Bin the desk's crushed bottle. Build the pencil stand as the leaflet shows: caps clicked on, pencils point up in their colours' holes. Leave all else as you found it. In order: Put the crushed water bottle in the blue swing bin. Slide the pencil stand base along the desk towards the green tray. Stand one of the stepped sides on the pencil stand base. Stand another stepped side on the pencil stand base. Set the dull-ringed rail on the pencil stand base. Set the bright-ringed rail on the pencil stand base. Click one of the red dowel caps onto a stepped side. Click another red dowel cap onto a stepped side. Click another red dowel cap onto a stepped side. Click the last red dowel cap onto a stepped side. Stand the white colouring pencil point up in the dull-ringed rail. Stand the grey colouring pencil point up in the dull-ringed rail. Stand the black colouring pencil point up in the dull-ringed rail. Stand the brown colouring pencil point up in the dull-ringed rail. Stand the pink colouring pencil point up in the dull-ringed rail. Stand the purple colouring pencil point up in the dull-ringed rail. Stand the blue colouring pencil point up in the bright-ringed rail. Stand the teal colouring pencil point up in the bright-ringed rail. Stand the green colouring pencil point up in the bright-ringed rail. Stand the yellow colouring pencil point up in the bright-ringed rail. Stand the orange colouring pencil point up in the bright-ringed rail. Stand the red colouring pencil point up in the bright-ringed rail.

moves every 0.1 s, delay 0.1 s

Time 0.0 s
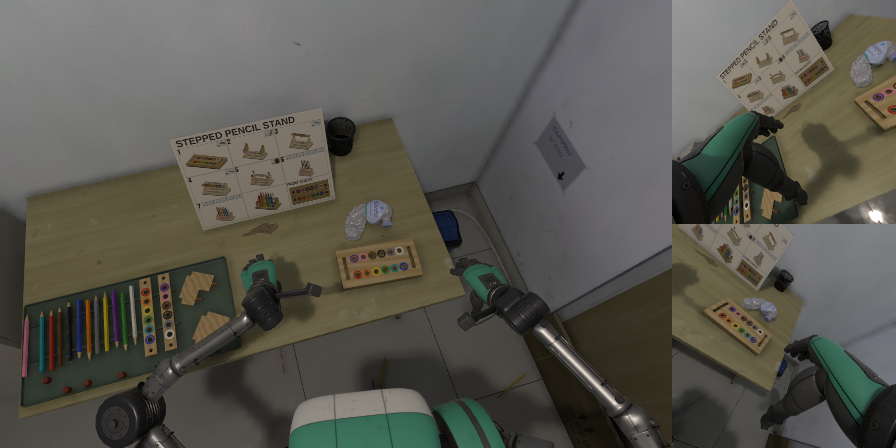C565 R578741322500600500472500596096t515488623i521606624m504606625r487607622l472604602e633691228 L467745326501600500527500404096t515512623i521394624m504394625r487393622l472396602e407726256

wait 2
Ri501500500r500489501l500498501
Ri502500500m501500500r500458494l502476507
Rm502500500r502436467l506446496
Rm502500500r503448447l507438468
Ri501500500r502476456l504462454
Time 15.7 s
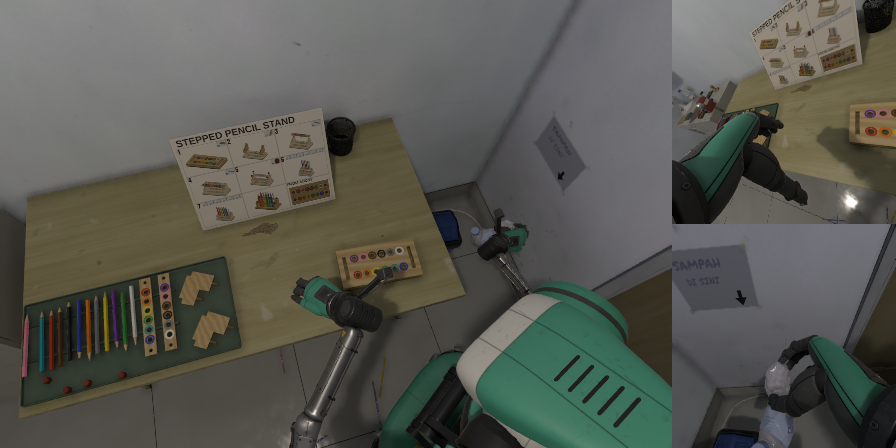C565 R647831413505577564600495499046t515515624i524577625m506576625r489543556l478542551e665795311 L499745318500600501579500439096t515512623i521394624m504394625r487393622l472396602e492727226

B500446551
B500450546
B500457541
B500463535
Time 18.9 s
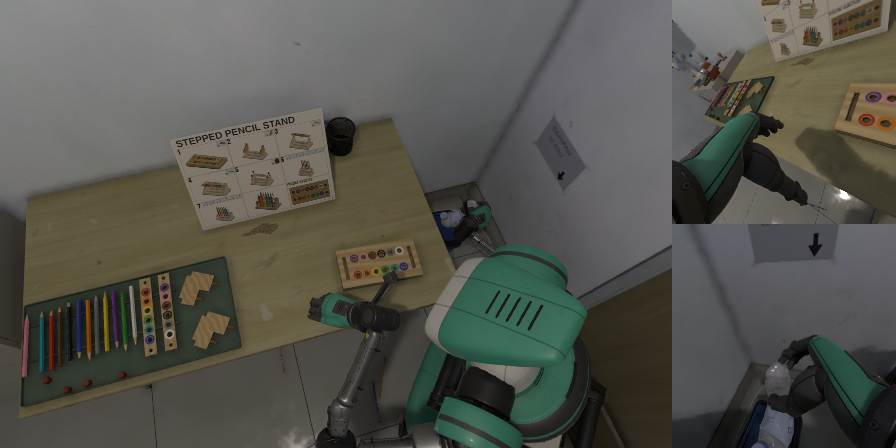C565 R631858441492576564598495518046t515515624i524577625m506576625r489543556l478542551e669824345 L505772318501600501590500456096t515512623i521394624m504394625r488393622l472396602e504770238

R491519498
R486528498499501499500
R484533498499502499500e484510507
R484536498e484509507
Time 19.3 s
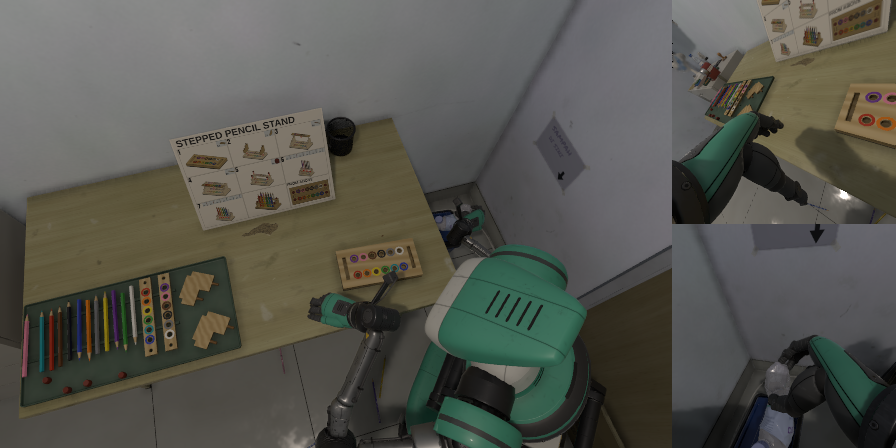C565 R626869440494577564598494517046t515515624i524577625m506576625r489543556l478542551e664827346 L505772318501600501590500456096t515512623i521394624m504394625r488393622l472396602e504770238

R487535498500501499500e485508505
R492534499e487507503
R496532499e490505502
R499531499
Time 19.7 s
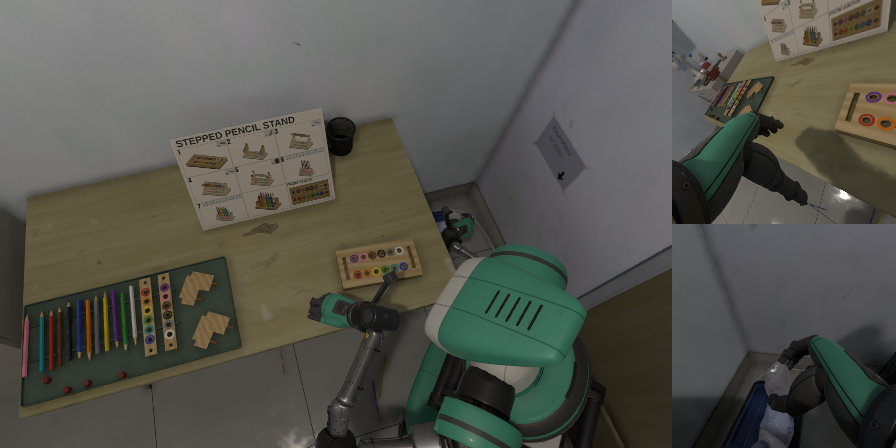C565 R623884440495577564598493516046t515515624i524577625m506576625r489543556l478542551e658830348 L505772318501600501590500456096t515512623i521394624m504394625r488393622l472396602e504770238

R500531499
R501532499
R500531500
R500530500
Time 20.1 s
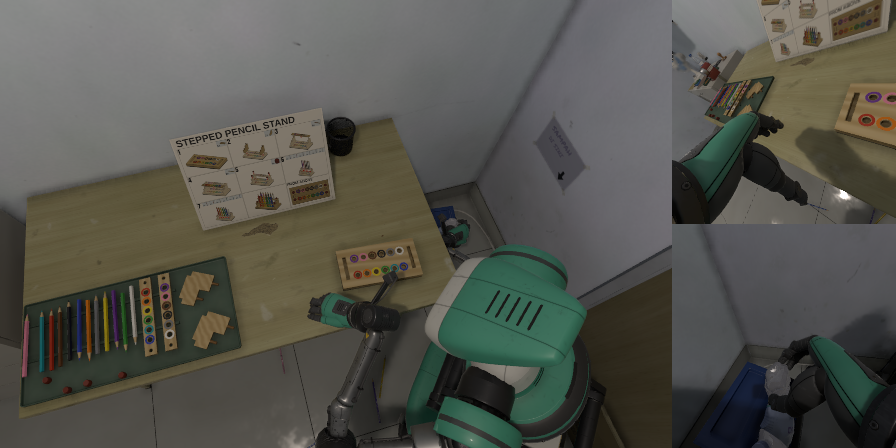C565 R623897440495577564598493516046t515515624i524577625m506576625r489543556l478542551e654832348 L505772318501600501590500456096t515512623i521394624m504394625r488393622l472396602e504770238

R500530500499500500500e490503507 L500500500
R500530500497500500500e489503509
R499527501495500499500e487503510
R497522502493500498500
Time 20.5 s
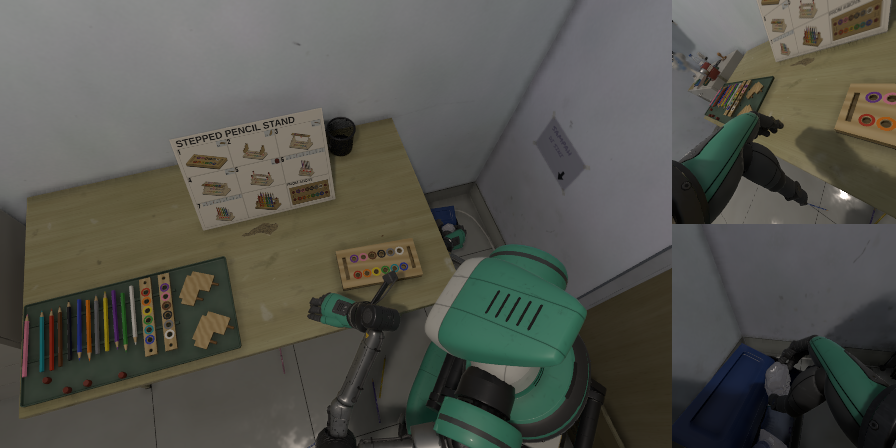C565 R623908440495578562599493516046t515515624i524577625m506576625r489543556l478542551e650833351 L505772318501600501590500456096t515512623i521394624m504394625r488393622l472396602e504770238

R496517503490500496500t502513499
R495513504487499495500
R494510505486499495500
R494509505485500495500
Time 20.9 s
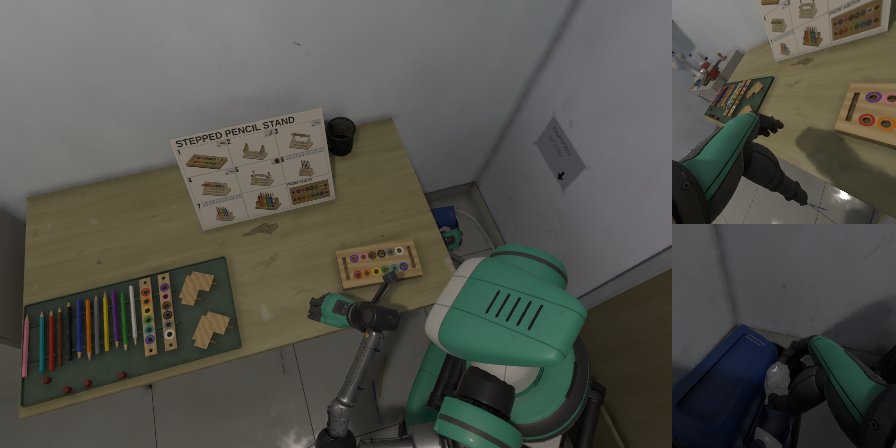C565 R621916441500588547598490518046t516515625i524577625m506575625r489543556l478542551e642834358 L505772318501600501590500456096t515512623i521394624m504394625r487393622l472396602e504770238

R494509504485500495500
R494509504485499495500
R494510504485499495500
R495510503487500496500t499512498
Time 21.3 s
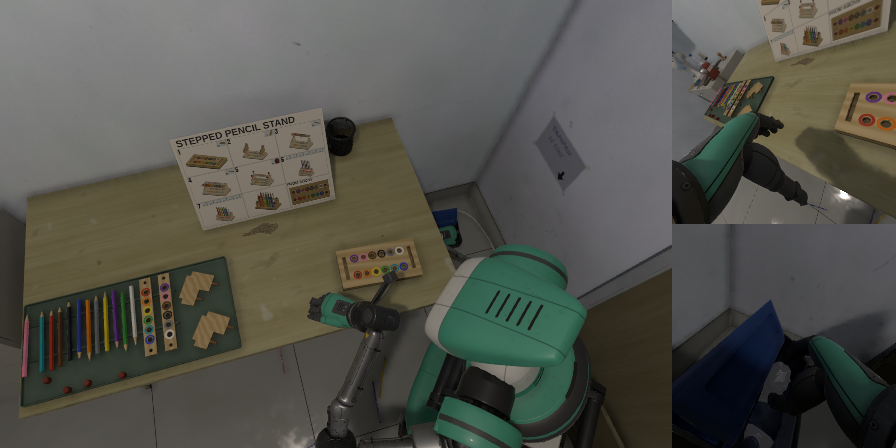C565 R618921442506596527597488521045t516516625i524577625m506575625r489543556l478542551e633834365 L505772318501600501590500456096t515512623i521394624m504394625r488393622l472396602e504770238

R496510502489500497500
R498510501494499498500
R499508501498499499500
R500505500
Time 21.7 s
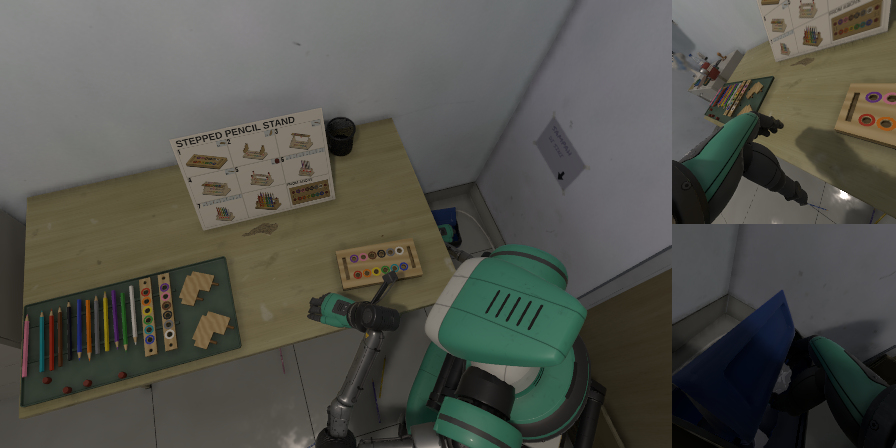C565 R617925442509598517596487523045t516516624i524578625m506575625r489543556l478542551e627833370 L505772318501600501590500456096t515512623i521394624m504394625r488393622l472396602e504770238

R500501500
hold
hold
hold
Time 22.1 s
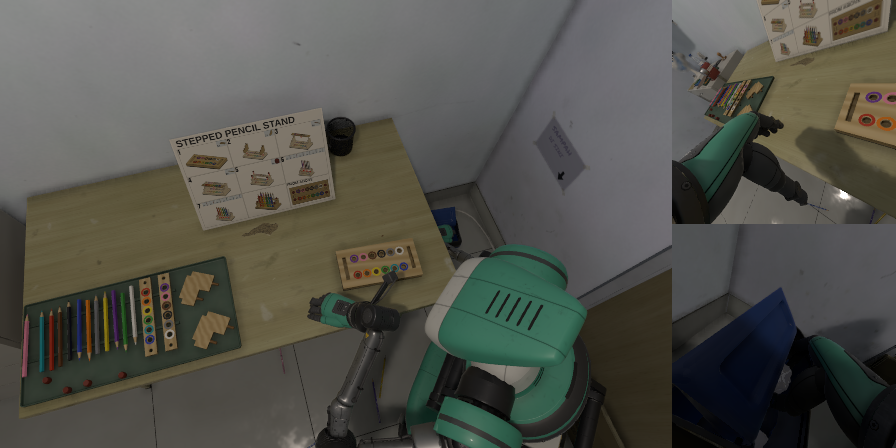C565 R617925442509598517596487523045t516516624i524578625m506575625r489543556l478542551e627833370 L505772318501600501590500456096t515512623i521394624m504394625r487393622l472396602e504770238

hold
R500500499
hold
hold
R500500500
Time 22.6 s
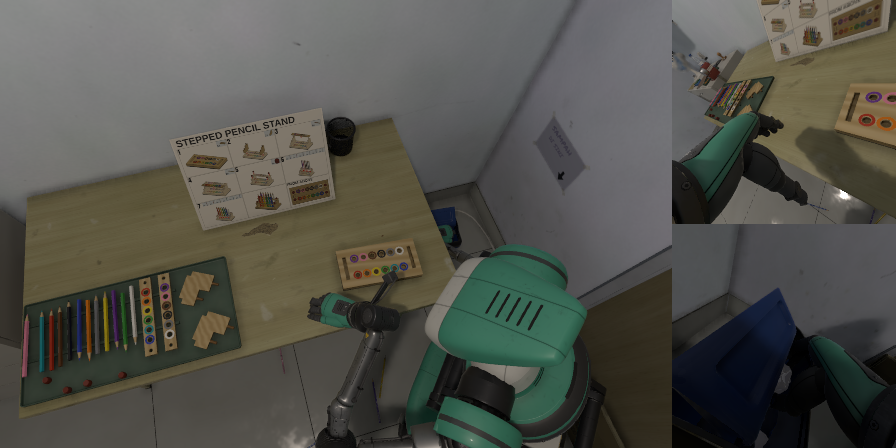C565 R617925442509598517596487523045t516516624i524578625m506575625r489543556l478542551e627833370 L505772318501600501590500456096t515512623i521394624m504394625r488393622l472396602e504770238

hold
Rt498510498
R500500500
Rt499505499i500496500m500498499
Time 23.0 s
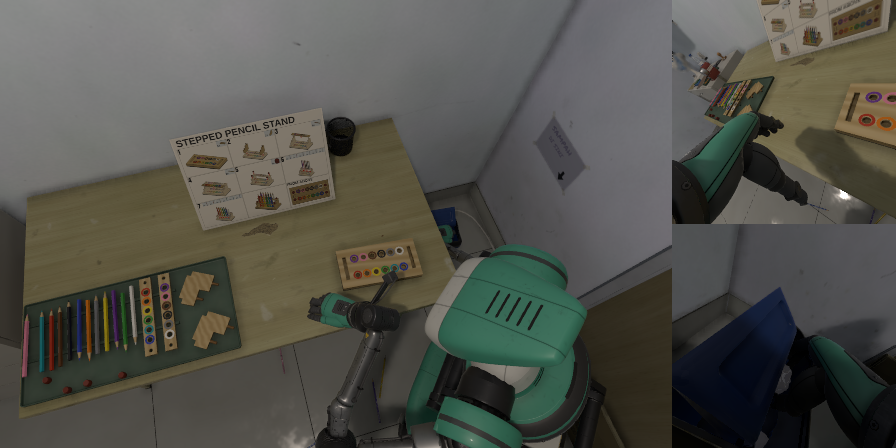C565 R617925442509598517596487523045t515516624i524578625m506574625r489543556l478542551e627833370 L505772318501600501590500456096t515512623i521394624m504394625r488393622l472396602e504770238

Rt501500500i500501500m500500501
Rt501499500m500501500
Rt501499500i500502500m500502500
Rt500498500i500502500m500503499
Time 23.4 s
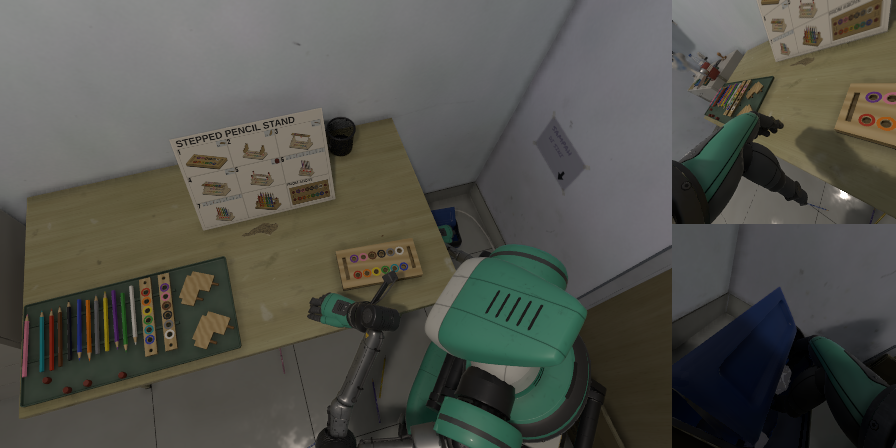C565 R617925442509598517596487523048t516515624i524579625m506576625r489543556l478542551e627833370 L505772318501600501590500456096t515512623i521394624m504394625r488393622l472396602e504770238

Rt500497500i500503500m500503500
Rt500493500i500508500m500509500r500500503l500499503
Ri499509500r500499504
Rt500496500i499508500r500498507l501498506
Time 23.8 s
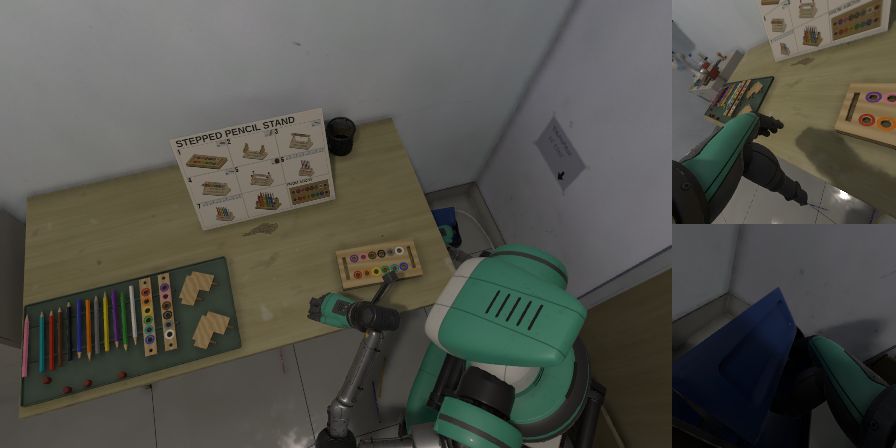C565 R617925442509598517596487523061t515509624i524586625m506584625r490542558l478541553e627833370 L505772318501600501590500456096t515512623i521394624m504394625r488393622l472396602e504770238

Ri500503500m501502500l501499504
Ri500499500r500501503l500500503
Rr500500502l500500502
Ri500498500r500500502
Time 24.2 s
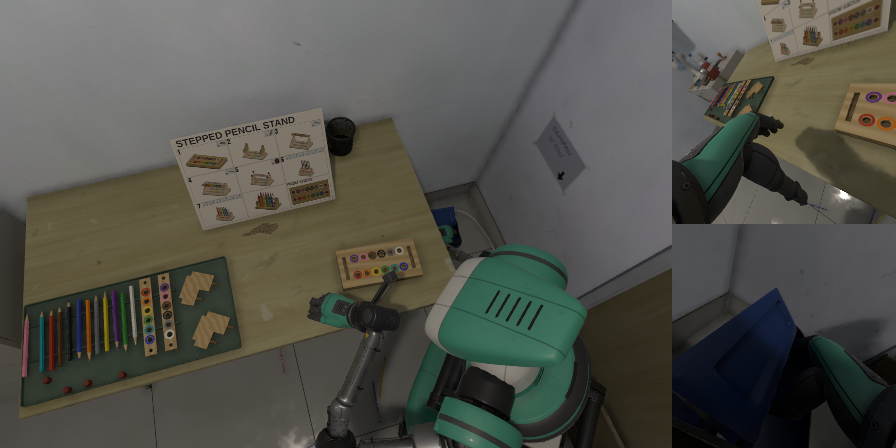C565 R617925442509598517596487523064t515508624i523588625m507585625r490542563l478540557e627833370 L505772318501600501590500456096t515512623i521394624m504394625r487393622l472396602e504770238

hold
R501495500503500501500l501500501
R503486498509501503500r500499501
R506480496515501505500
R508481494519501507500l500499501
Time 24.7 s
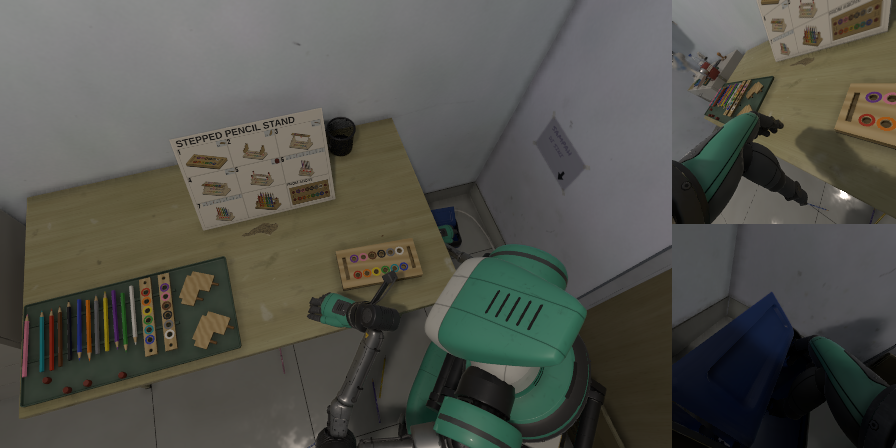C565 R618923442508597523597487522064t515508624i523587625m507585625r490541565l479540559e630833367 L505772318501600501590500456096t515512623i521394624m504394625r488393622l472396602e504770238

R509483493522501508500
R510484492523501508500i500499500
R509477493520500507500i500498500e529497479
R507464495515500505500e530494482
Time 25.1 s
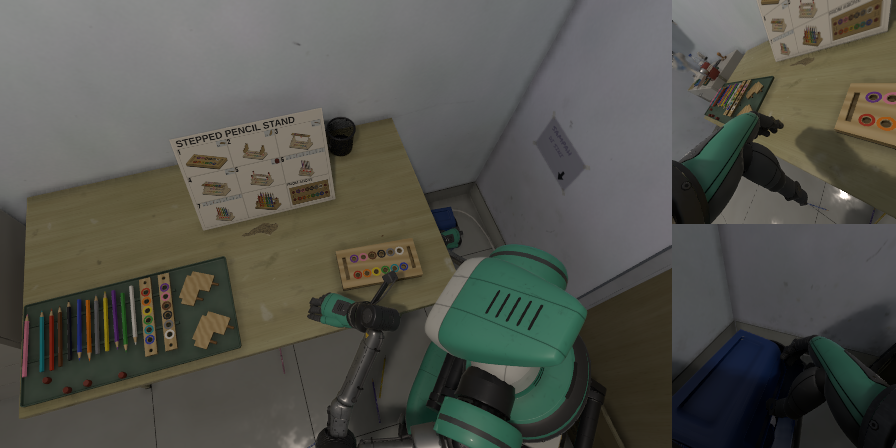C565 R621914440498584554598492517063t515508624i523587625m507585625r490540566l478539560e646834354 L505772318501600501590500456096t515512623i521394624m504394625r488393622l472396602e504770238

R504450499510498502500e529492486
R500441504504495498500e527490493
R496440512499489492500e525488505
R493444520497482486500e524486517
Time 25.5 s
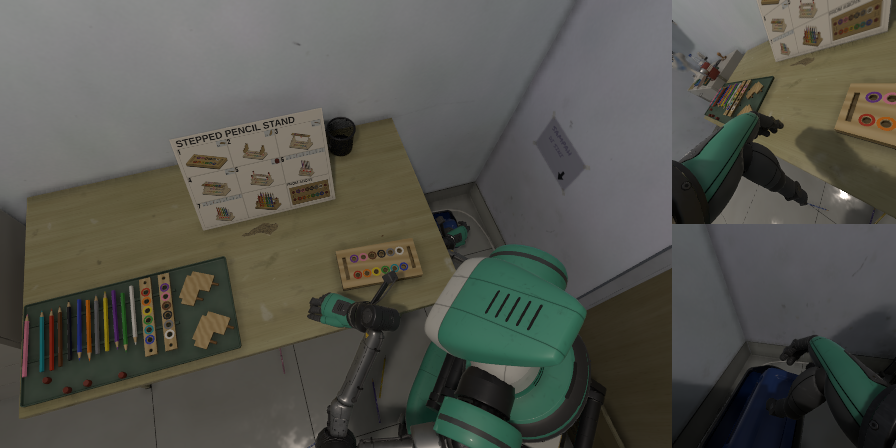C565 R622892441494578563597490521063t515508624i523585625m507585625r490540566l478539560e658830350 L505772318501600501590500456096t515512623i521394624m504394625r488393622l472396602e504770238

R492449525497477482500e525483525
R491451526497476481500e525480529
R491450526496476481500e524476530
R492450525496476482500e522473530
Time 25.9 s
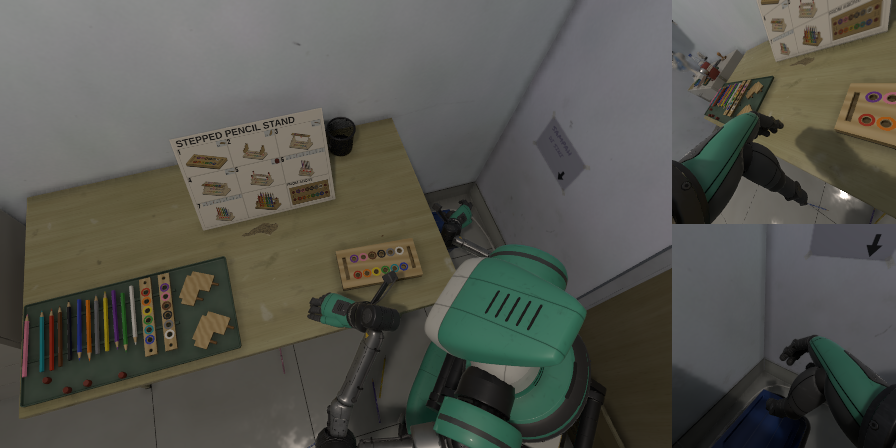C565 R619871451495582556580470551063t515508624i523585625m507585625r490540566l478539560e668821362 L505772318501600501590500456096t515512623i521394624m504394625r488393622l472396602e504770238

R491450525496476482500e521470530
R491451525497476482500e519468530
R491451525497476482500e517465529
R491451525496476481500e514465526
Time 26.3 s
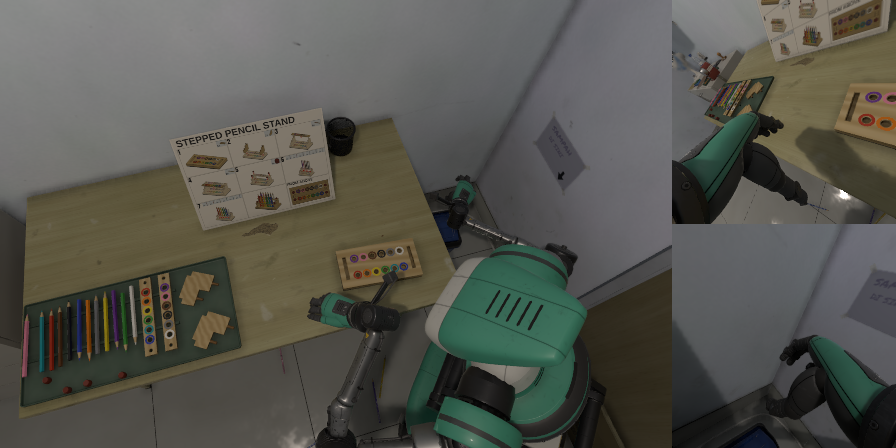C565 R615850462499587550547457577063t515508624i523585625m507585625r490540566l478539560e677808374 L505772318501600501590500456096t515512623i521394624m504394625r487393622l472396602e504770238

R491456522497479484500e510469522
R494466517498484488500
R496478511499489492500
R498486507500494495500
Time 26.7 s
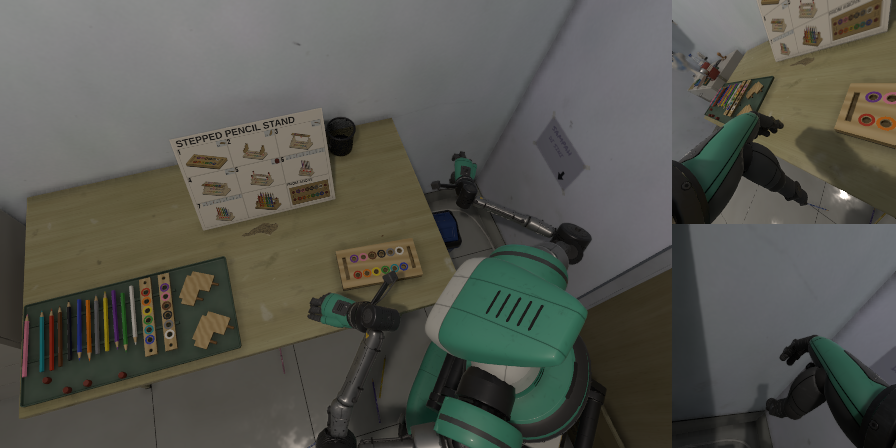C565 R612833470504589546515454588063t515508624i523585625m507585625r490540566l478539560e680798381 L505772318501600501590500456096t515512623i521394624m504394625r488393622l472396602e504770238

R499493503500497497500
R500496502
R500499501500499500500
R501500500
